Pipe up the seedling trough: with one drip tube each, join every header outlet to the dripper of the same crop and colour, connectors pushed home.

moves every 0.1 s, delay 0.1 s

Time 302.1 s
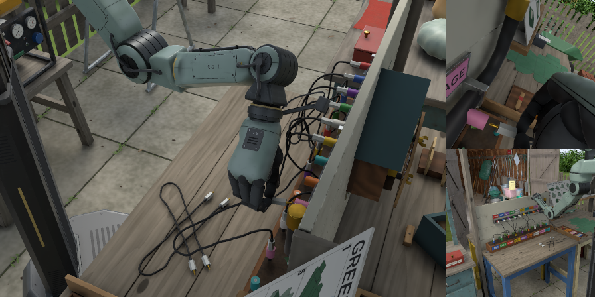C544 R527678401517598492449502414000t520544629i525563631m509552585r486549576e461645481

hold
R500499501
hold
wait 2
R500500500
R501500499
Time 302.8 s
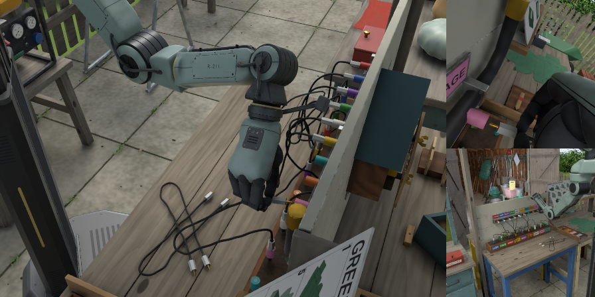C544 R527678401517598492449501414000t520544629i525563631m509552585r486549576e461645481

R502500498
R503499498
R504499499
R504499500
R504498501
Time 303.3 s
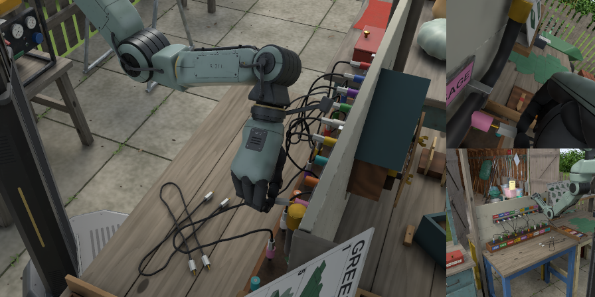C544 R529677400517598492449502414000t520544629i525563631m509552585r486549576e463644480

R504497501
R505496502
R507496502
R508497500t503506497i502494496
R508498498
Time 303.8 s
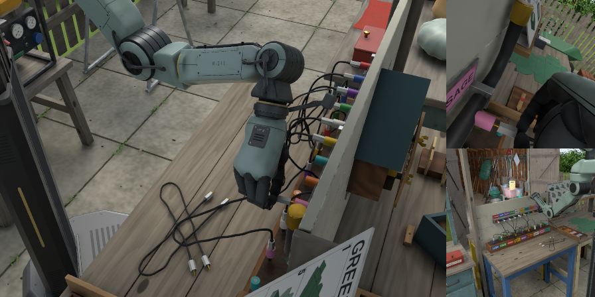C544 R530676401517598492449501414000t520544629i525563632m508552585r486549576e464643480

R509498498t503507497i502492496m500500499r500500499
R511497497
R513497497t502508496i500491494
R515497496
R515498497t503509495i501490493r500500499
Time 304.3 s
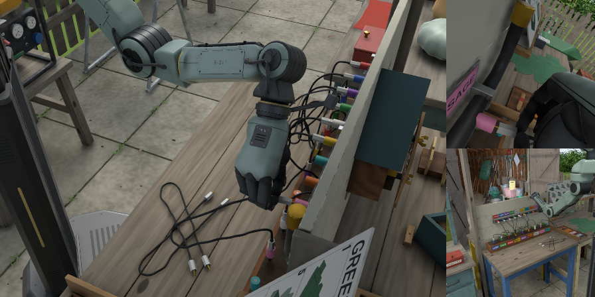C544 R531676400516598492448502415000t520545629i525564632m509552585r486549575e465641479

hold
Rt504510495i503488493m500500499
hold
Rt504511494i503487492
hold
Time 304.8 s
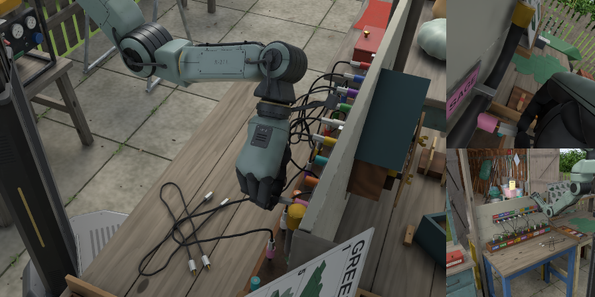C544 R531676400516598492448502415000t520545629i525564632m509552584r486549574e465641479

Rt504512493i503486491m500500499r500500499
hold
Rt504513492i503485490m500500499
hold
Rt504514492i503483490m500500499r500501499
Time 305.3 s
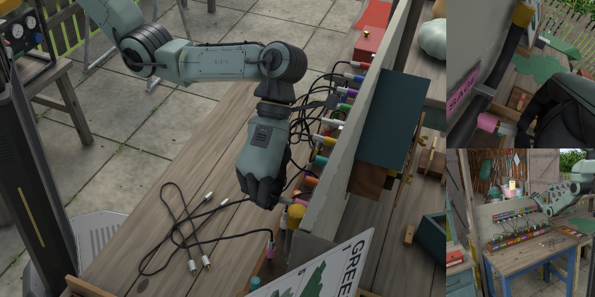C544 R531676400516598492448502415000t520545629i525564632m509552583r486549573e465641479

R516497498
R518496499t504515491i503482489
R519496499t504516490i503481487m500500499r500500499
R519497497
Rt504517490i504481487
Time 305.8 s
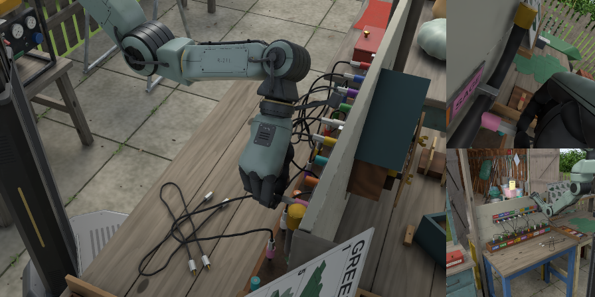C544 R532675401516598492448501415000t520546629i525564632m509552581r486550572e467640479

Rt504518489i504480486m499500499
hold
Rt505519488r500500499
Ri505479485m500501499
hold
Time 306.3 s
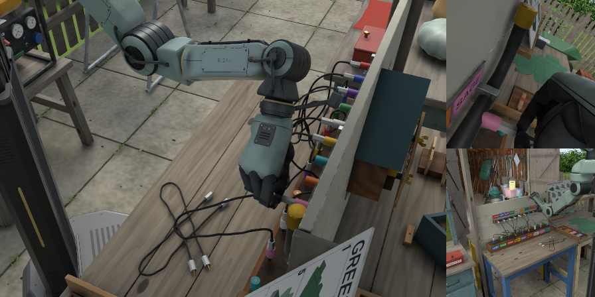C544 R532675401516598492448501415000t520546629i525564632m508553580r486550571e467640479

Rt505520487i505478484
hold
Rt505521486i505477483m500500499r500501499
hold
Rt506522485i506476482
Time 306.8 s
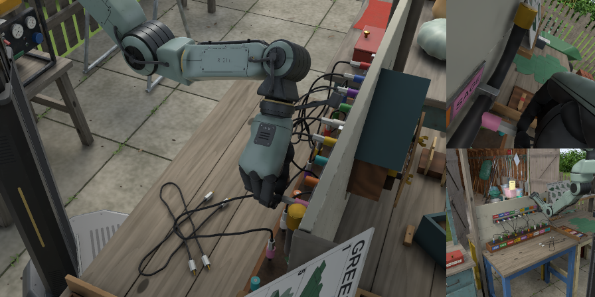C544 R532675401516598492448502415000t520546629i525564632m508553579r486551570e467640479

hold
Rt506523484i506475481m500500499
hold
Rt506524483i506475480r500500499
hold
R514498496t506525483i506474480
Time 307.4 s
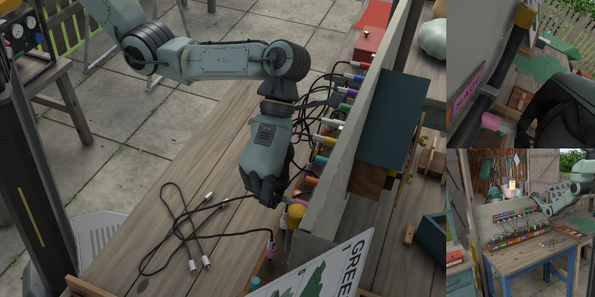C544 R532675401516598492448501415000t520546629i525564632m508553578r486551569e467640479

R508499498500499500500t505517490i504483486m500500502r500499502
R502500500500500500500t503499497i500504496m500501504r500499506
R500500501t502483500i498521498m500500507r500499507
R498498501t502479501i497525499m500499505r500499507
R496487503t501478502i497521501m500500503r500499505
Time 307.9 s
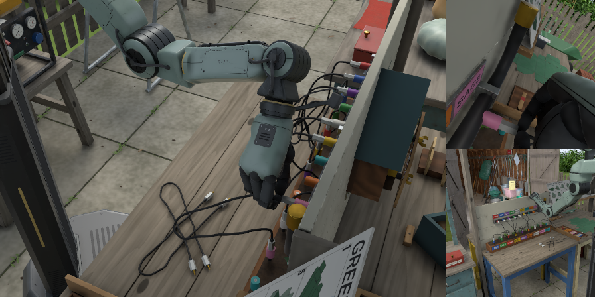C544 R533676401516598492448502415008t522538628i524576630m508553584r487549575e465641480

R493479504500499500500t500490500i499507500m500499505
R491481508501494498500t500498499
R488491513502489497500
R486500518501484496500i500499500
R483505522499480495500
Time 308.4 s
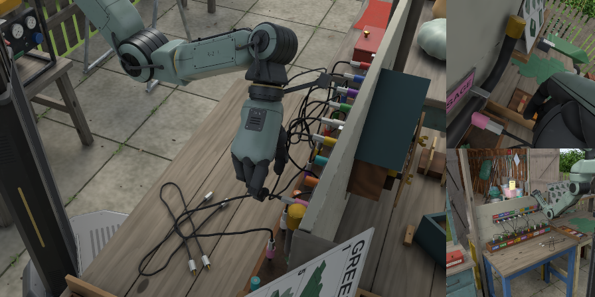C544 R528668406521598495459504409027t522524628i522589630m508552589r487549579e458650483

R481508525498477495500
R479509527497474496500
R478511529495471498500
R476516531494469499500
R476523533495468501500
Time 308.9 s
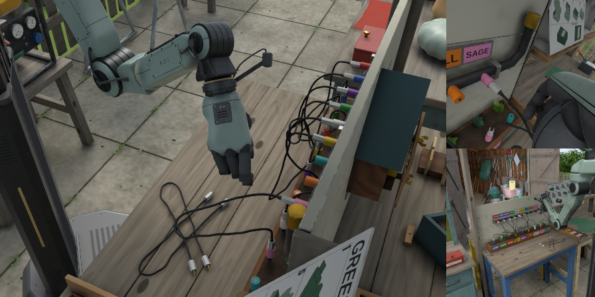C544 R517673421528596501508499400026t522525628i522588630m508552589r487549579e434668496

R476532535496468503500
R476541535497469504500
R477548532499472505500
R478552530500474505500
R480554528501476504500
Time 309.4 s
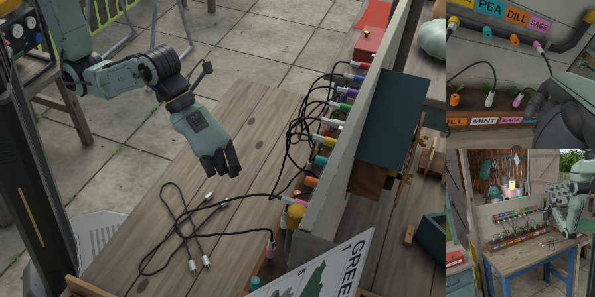C544 R503694440518598508562495421026t522525628i522588630m508552589r487549579e412676512

R483554526502478503500
R489556525503478501500
R498555523503479499500
R508548516503483498500
R512541510503488497500
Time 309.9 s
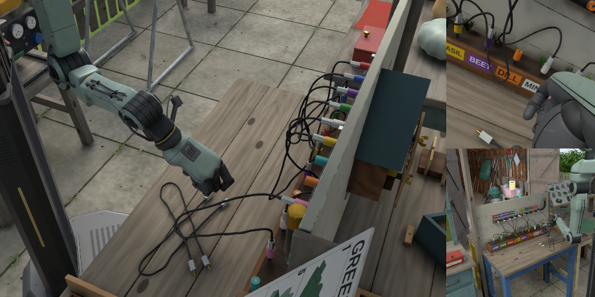C544 R498724454510598518588499453026t522525628i522588630m508552589r487549579e406676517

R509532504502494498500
R503522501
R500510500
hold
R500499500
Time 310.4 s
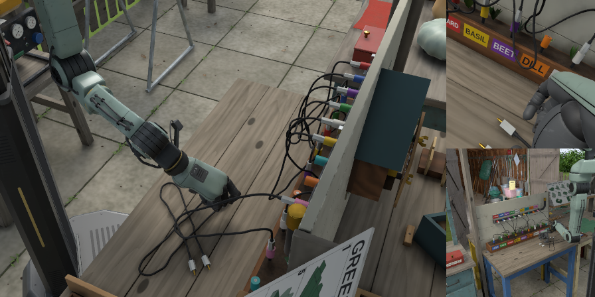C544 R501737456511597521592498461026t522525628i522588630m508552589r487549579e407676515

hold
R502503499t500503500i500498500
R506510498502500499500t500505500i501495500
R508516497504501498500
R507517496504501498500t500503500i501495500
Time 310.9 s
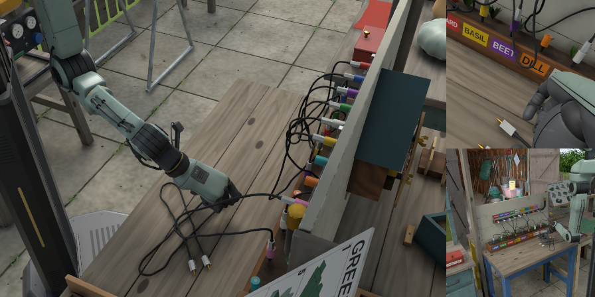C544 R502740456512597523592498460021t522528628i523585630m508552589r487549579e409676513

R505514497t500502500i500496500
R502511499t500502500i500496500
R500508501t500502500i500496500
R499505501t500503500i501496500
Rt500503500i501496500
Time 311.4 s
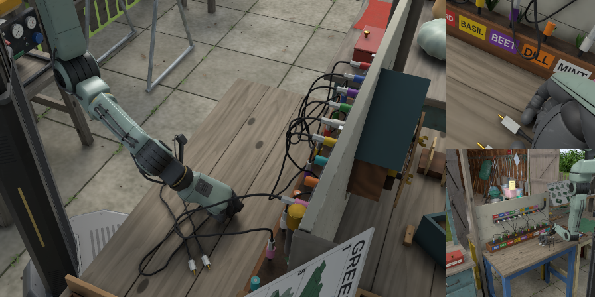C544 R504747455513596526592498460015t522532628i523578630m508552589r487549579e411676511

Rt500504500i501496500
Ri500496500
Rt500504500i500496500
Rt500504500i500496500
Ri500496500
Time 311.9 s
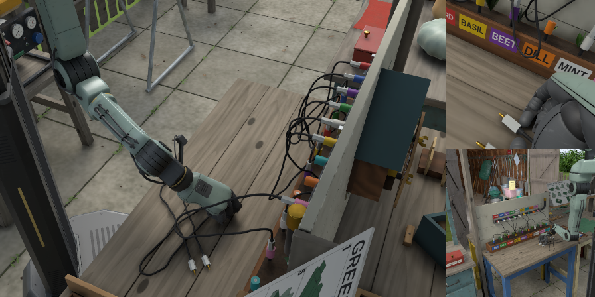C544 R504747455513596526592498460007t523536629i524572630m508552589r487549579e411676511

Rt499504500i500496501
Ri501496501
Rt500504500i501495500
Rt500504500i501494500
Rt500505500i500500499
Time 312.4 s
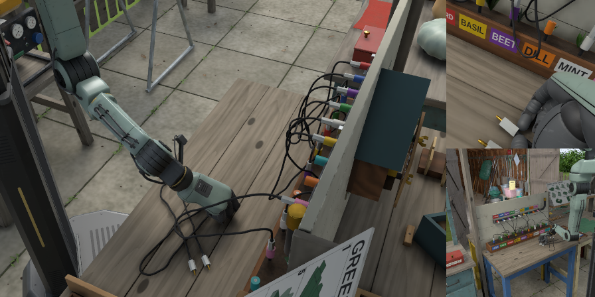C544 R504747455513596525592498460000t522540629i525566631m508552589r487549579e411676511

Rt500504498i500496498m500500499
R501501500t500505497i500495497m500500498r500500498
Ri501494498m500500497
R500499500r500500498
R500496500t500503499
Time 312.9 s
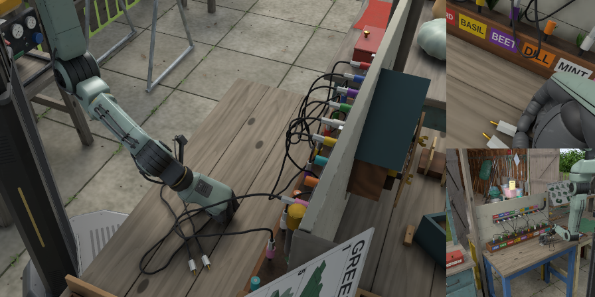C544 R504747455513596525592498460000t522543628i525563630m508552587r487549578e411676511

R500493500m500500499r500500499
R500489500r500500498
R500489500501500500500t500504499m500500499
R500493500
hold
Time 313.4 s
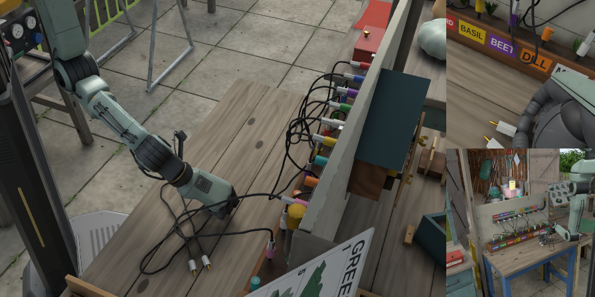C544 R504742455513596526591498460000t522543629i525563630m508552585r487549575e410676512

hold
R505500508
R509500517
R513500526
R516499533
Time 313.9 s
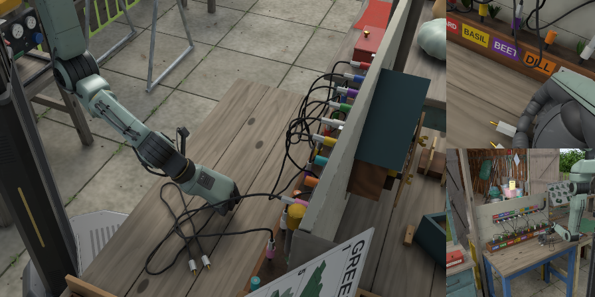C544 R507742460513596526591498460000t522543629i525563630m508552585r487549575e410676514

R518497538i501496498m500500499
R519494540
R518491541t501504498
R517488539t501505498i501495498
R514488531t501506497
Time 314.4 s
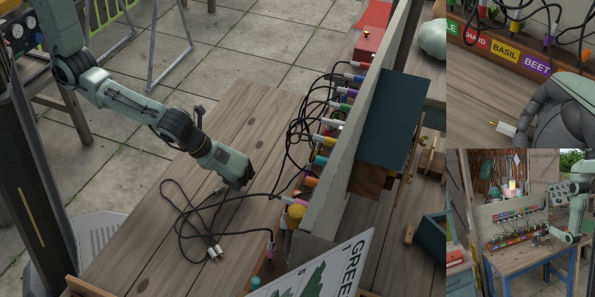C544 R517739481513596526591498460000t522543629i526563631m508552584r487549575e406677519

R509491522i501494497
R504495511t501507497i501493496
R501499503t501508497i500493496
Rt501509496i500492495r500501499
R500500500m500500499
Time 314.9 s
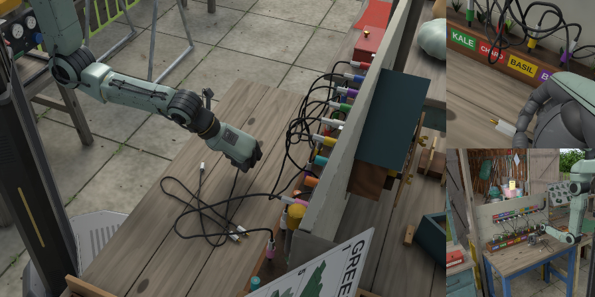C544 R520736489513596526591498460000t522544629i526563631m508552584r487549575e406677520

Rt501509495i502491494m500501497r500501498
R500498499t501510495i502490494m500500497r500501497
R499491497499500499500m500500497
R498482494497499499500t501511494i502489493m500500497r500500497
R496472491496498500500
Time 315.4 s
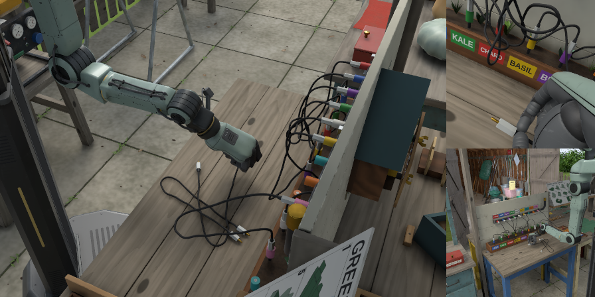C544 R520733488514596525592497460000t522544629i525563631m508553581r487550572e405677520

R495465489495498500500t502512494i502488493m500501498r500501498
R494462485494497499500t503514493i499488493
R492461482494497499500i500488492
R491460481494497499500t504515492i503487491
R491461479494497499500t504516492m500500501r500499501
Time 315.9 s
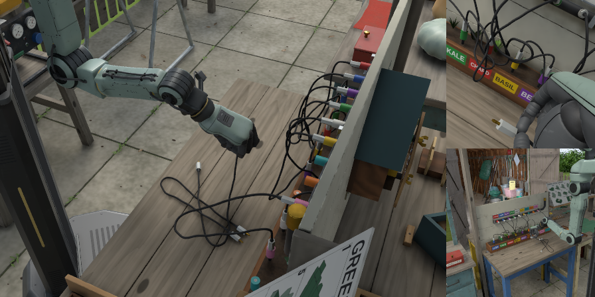C544 R516713480515598515593491465000t520544629i526561631m508554578r486551569e405677520

R491462478494497500500i503486490
R490462478494497500500t504517491m500499502r500499502
R491460480494497499500i503485490
R493459483493497499500t504518490i503484489
R494458487493497500500i504484489
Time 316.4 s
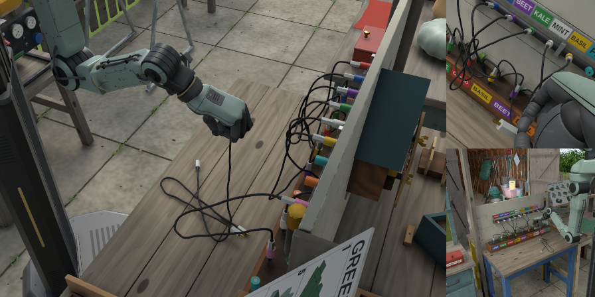C544 R511691468517599504595485471000t520544629i525561631m508553580r487550571e410676516

R495458490494497500500
R497466493496498500500t504519489i503483488
R499477495497499500500
R500488497t505520488i504482487r500500499
hold
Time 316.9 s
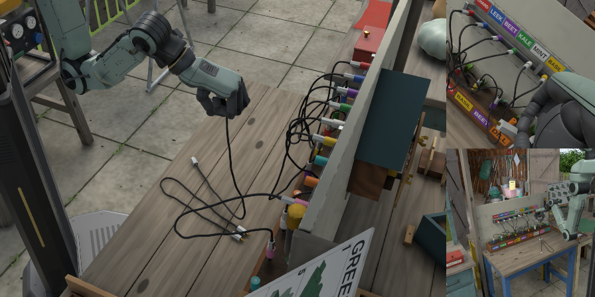C544 R509673463517598496596482477000t520545629i526562631m508553580r487550571e416675510

Rt505521487i504481486m500501499
hold
Rt505522486i504480485
hold
Rt506523485i505479484m500500499r500501499
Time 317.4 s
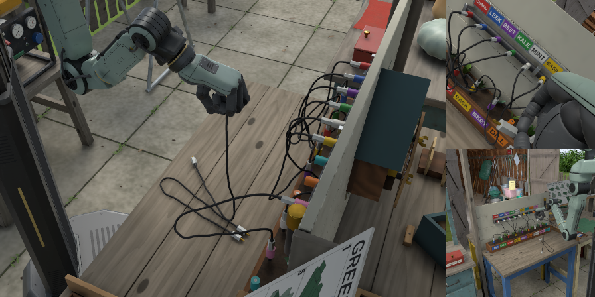C544 R509673463517598496596482476000t520545629i526561631m508554579r487550571e416675510

hold
Rt506524485i505478483
hold
Rt506526484m500500499
Rt506526483i506477482r500500499
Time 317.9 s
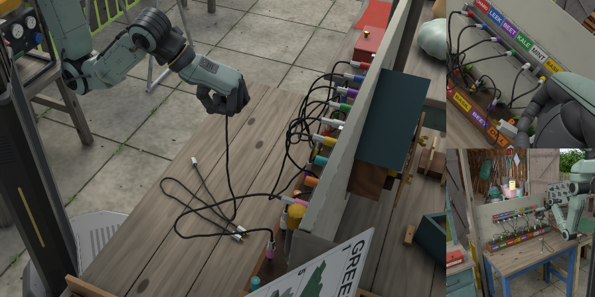C544 R509673463517598496596482476000t520545629i525561631m508554578r487551570e416675510

hold
Rt506527482i506476480
hold
hold
Rt506528481i506475479m500500499
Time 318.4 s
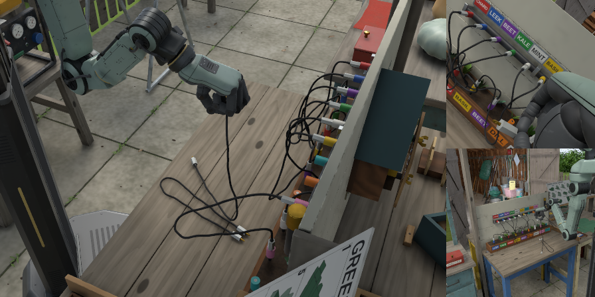C544 R509673463517598496596482476000t520545629i525561631m508554578r487551569e416675510

hold
Rt507529480i507474478r500501499
hold
Rt507530479i507473477m500500499
hold
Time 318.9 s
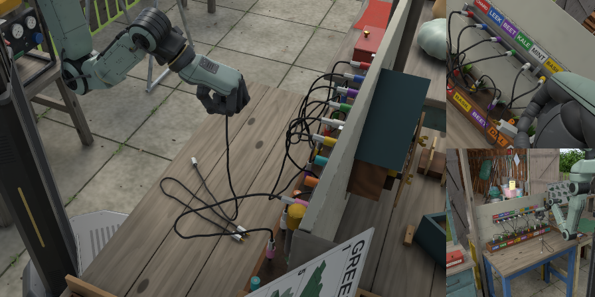C544 R509673463517598496596482476000t520545629i525561631m508554577r487552568e416675510

hold
hold
hold
hold
hold
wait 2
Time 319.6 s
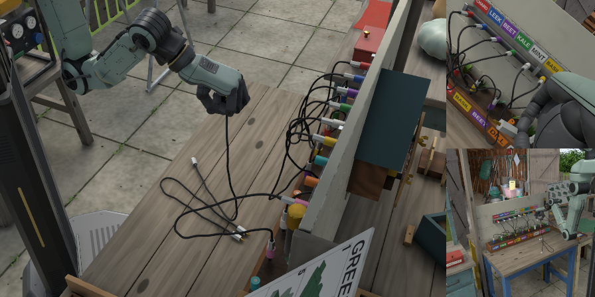C544 R509673463517598496596482476000t520545629i525561631m508554576r487552568e416675510

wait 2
Ri507474477r500500499
Rt506526483i506477481m500501498r500500498
Rt505522486i505480484m500501497r500501497
Rt505518489i504483488
Rt504516491i503485490m500500499r500501500
Rm500500501r500500501
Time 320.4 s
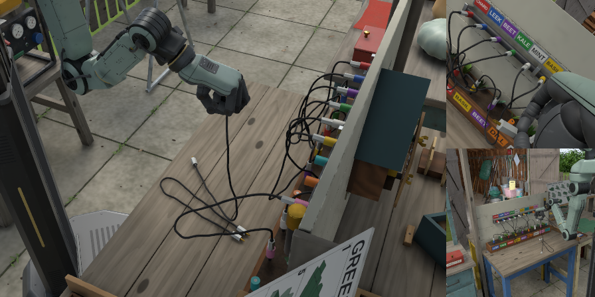C544 R509673463517598496596482476000t520545630i525562631m508555573r487552565e416675510

hold
R503501497497501498500
R507502492493504495500
R511502489487507492500
R514500488481509489500t504518490i503484488m500500501r500499501
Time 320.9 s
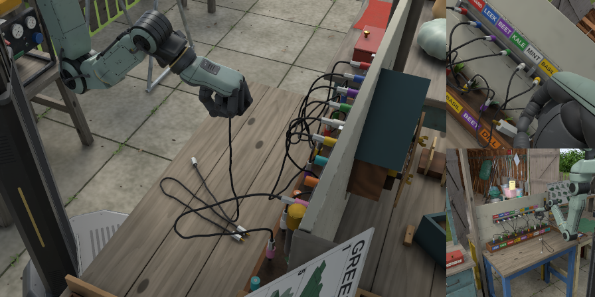C544 R513674460523596484593473473000t520545630i526561631m508555574r487553566e413676513

R514498488477508489500t505521488i504481486
R513497489475506490500t505524485i504479483
R513498489474504490500t506527482i506476480
R514499489473501491500t507529480i507474478
R514499489472500492500t507530479i507473477
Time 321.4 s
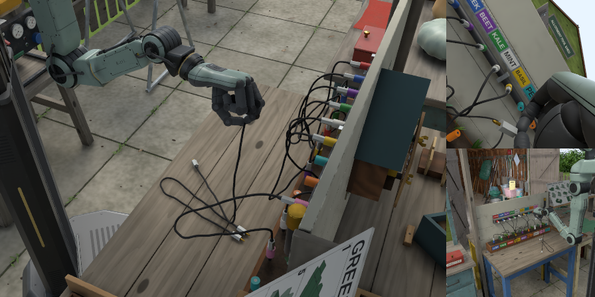C544 R521672451536573442583447484000t520545629i525562631m508555575r487552567e402677522

R514500491471498493500
R515502493471495495500
R514504494474494497500
R510503496483495498500
R506503498491497499500t506528481i506475479
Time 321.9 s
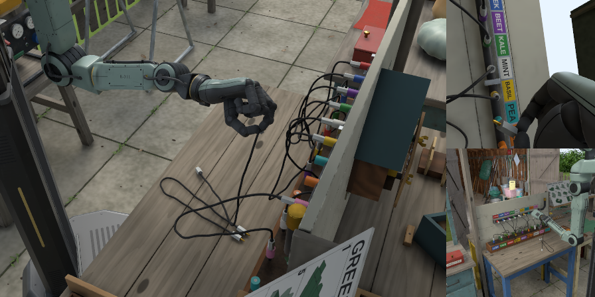C544 R529671446546536419578440517000t520545630i525562631m508555575r487552567e400677523

R504502499494497500500t506526483i506477481
R503502499494497500500t505522487i505480485m500500498r499501498
R503502499494498500500t505518489i504483488
R503502498494499499500t504516491i503485490m500500499r500501499
R503501497494498499500m500500501r500500501
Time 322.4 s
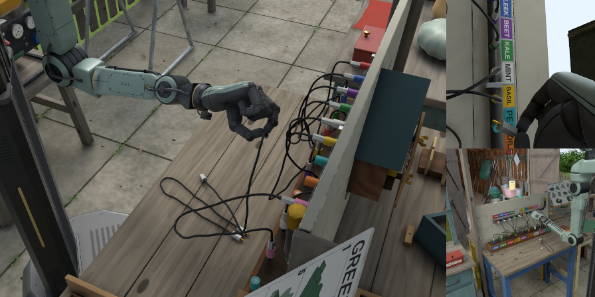C544 R531672445549526417577442527000t520545630i525562631m508555573r486552566e401677522

R505503499495498500500
R505504500495497501500
R504503500494497501500
R504503498493496501500
R508508496489493502500
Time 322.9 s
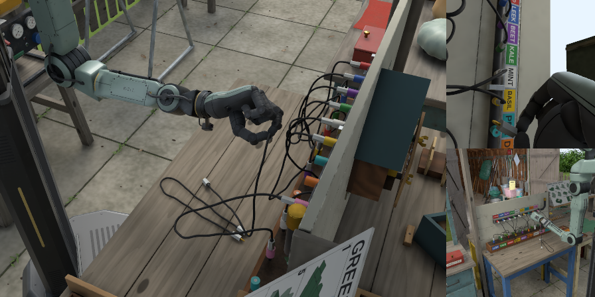C544 R533673444553517417576447538000t520545630i526562631m508555575r486552567e403677521

R513514496484489503500
R515519495482487504500t504517490i503484489m500500501
R515527494483484506500t505520488i504481486r500499501
R515535493484481509500t505523486i504479484
R516538493487482510500t506526483i505477481
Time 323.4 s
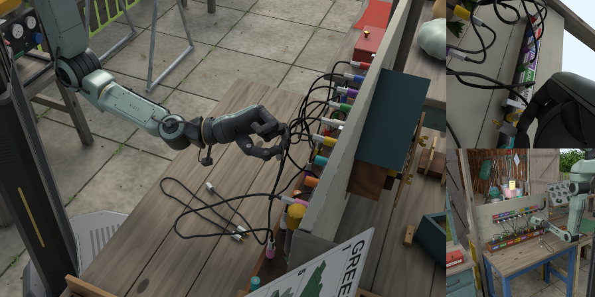C544 R542685442574498433564471571000t520545630i525562631m508555575r486552567e414675512

R519537494492486508500t506528481i506475479
R521530496496491506500t507530478i507473476
R521520499
R515511501500499502500
R506505501
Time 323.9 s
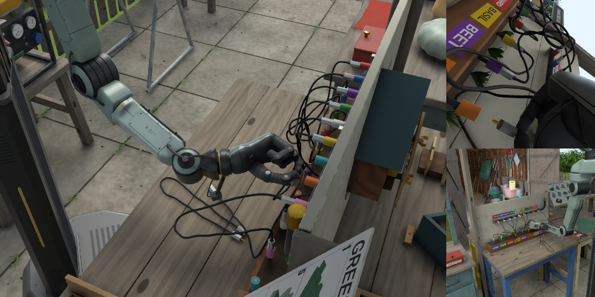C544 R552699441583499444555483582000t520545630i525562631m508555575r486551567e426671500

hold
Rt507529480i507474478
Rt506525484i506477482m500500499r500501498
Rt505521487i504480485m500501497
R503503501498500497500t505518489i504483488r500501498
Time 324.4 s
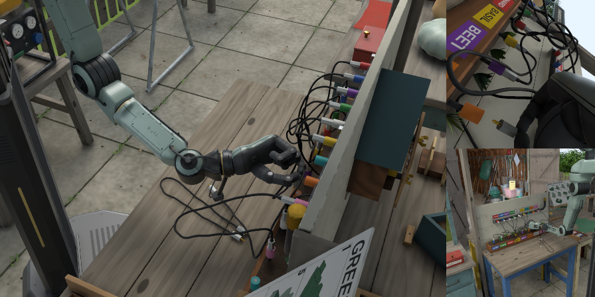C544 R552699441583500444555483582000t520545630i525562631m508555574r486552566e427671500

R505507501494499493500t504516491i503485490m500500499
R505507499494500492500t504517490i503484489m500499502r500500501
Rt505520488i504481486
R501500500499500499500t506523486i505479484
hold
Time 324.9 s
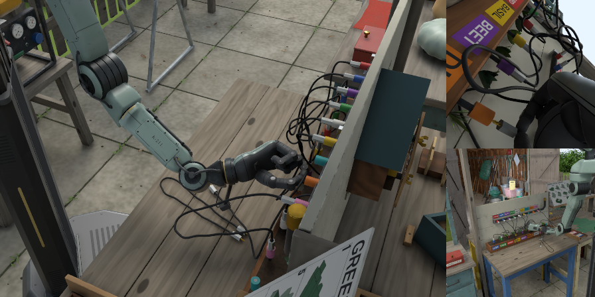C544 R554701441583489445553484583000t520545630i525562631m508554575r486552566e432668496

Rt505519489i504482487m500500499r500500499
Rt504516491i503485490
Rm500500501r501500500
R501501499m500500501r500500501
hold
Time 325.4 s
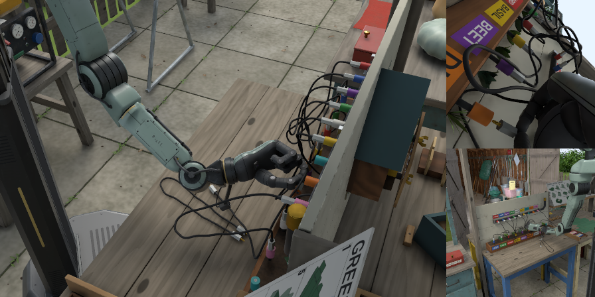C544 R554701441583489445553484583000t520545630i526562631m508554575r486552566e432668496

Rt504517490i503484489
Rt504518490i503484488
Rt504516491i503485490
hold
hold
R499501500
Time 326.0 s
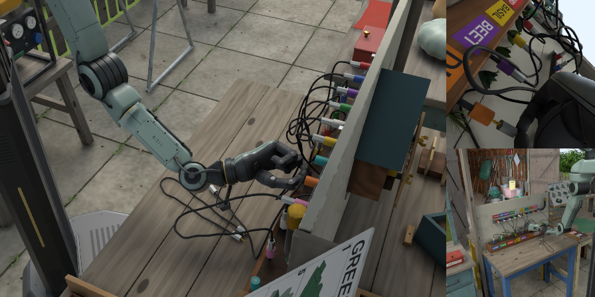C544 R554701441583489445553484583000t520545630i525562631m508554575r486552567e432668496

R499501501
R499502501
R500503500
R500504500
R499505500t505519489i504483487m500500501
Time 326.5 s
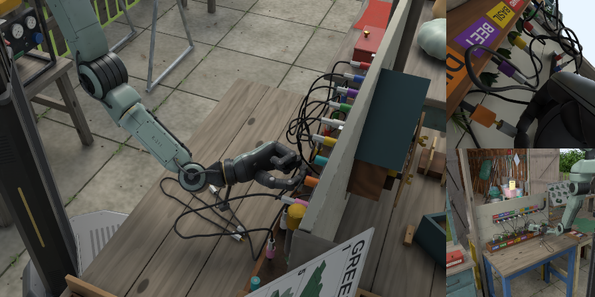C544 R554702441583489445553484583000t520545630i525562631m508554575r486552567e432668495

R496505500t506522487i505480485
R494507500t506524484i505478482
R496509501t507527482i506476480
R498511502t507529479i507473477
R499512501t507530478i507472476
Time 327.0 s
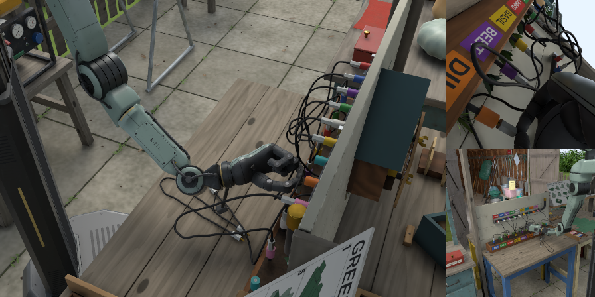C544 R552704441583488445553484583000t520546630i525562632m508554576r486552567e433668495

R498514501
R497516502t508530478
R498517503
R499514502
hold
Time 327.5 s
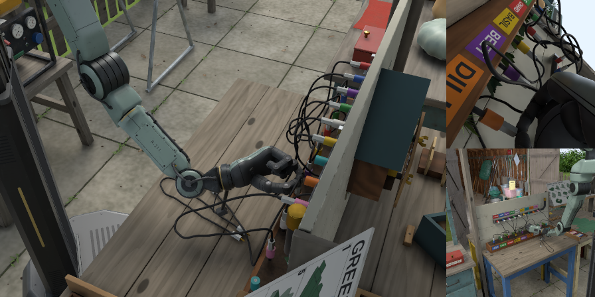C544 R552705441583487445553483583000t519546630i525562632m508554576r486552567e434667493

hold
R500507501500500501500i507472476r500499501
R501502500500500500500t506519487i504484485m500499503r501498504
R501500500t504499496i500506496m500499504r500499506
R500499501t503484500i498520498m499499511r500498510
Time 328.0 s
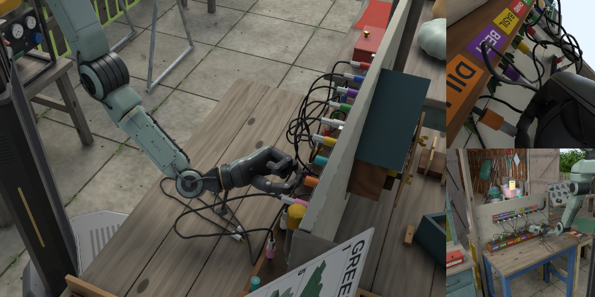C544 R552705441583487445553483583000t519546630i525563631m508554578r486551569e433667494

R493499506t503480501i497522499m499499510r500499507
R484500512t501482502i497521501m500498506r500499506
R476501516501502500500t500494499i498513500m500500504r500499503
R471503519502506501500t500500499
R471508521504511503500
